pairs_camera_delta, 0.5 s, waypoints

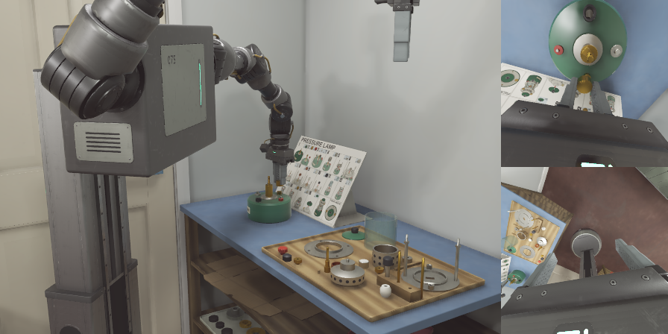R 243 -184 889, 2 97 23, -28 23 -93, 110. L 106 48 2002, 1 97 23, -56 -18 81, 27. Base. Camera 639, -2 -97 -23

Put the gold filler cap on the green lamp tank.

R: position x=+0 y=+0 z=+0 | L: position x=-2 y=+13 z=+9 rotation rx=+0.2 ry=-1.2 rz=-0.6 grip=-3 | base forward=+0 left=+0 turn_left=+0.0
